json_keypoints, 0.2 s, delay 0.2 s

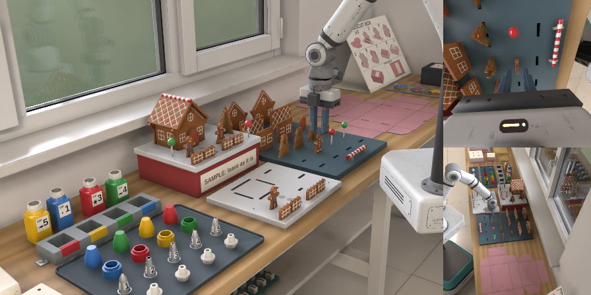R 349 331 97, 0 0 -100, -70 -72 1, 24. Base. Camera -1150 702 639, 93 -5 -36, -7 -100 -4
{"arm": {"points": [349.7, 331.1, 217.2, 364.5, 346.1, 97.1, 334.1, 314.9, 97.3]}, "base": [0.0, 0.0, 0.000]}

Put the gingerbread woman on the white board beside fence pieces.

{"arm": {"points": [348.1, 330.4, 190.1, 363.4, 346.2, 70.2, 333.0, 315.0, 70.1]}, "base": [-0.2, 0.0, 0.000]}
